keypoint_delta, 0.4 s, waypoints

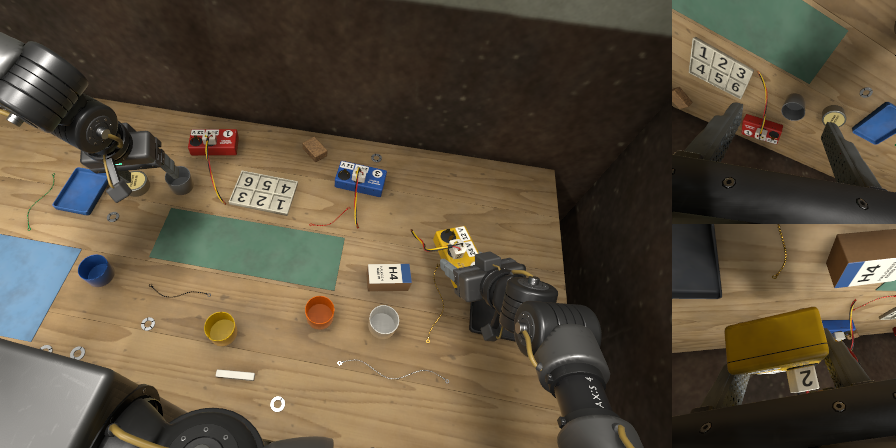R 269 768 379, -18 69 70, -97 -1 -23, 65. L -326 654 495, 8 95 29, -99 10 -6, 80. Base. Camera 898, 2 86 51, 100 -3 0

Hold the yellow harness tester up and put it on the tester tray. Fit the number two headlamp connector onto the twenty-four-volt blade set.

R561523467549491486565491539 L500500500 B501500500
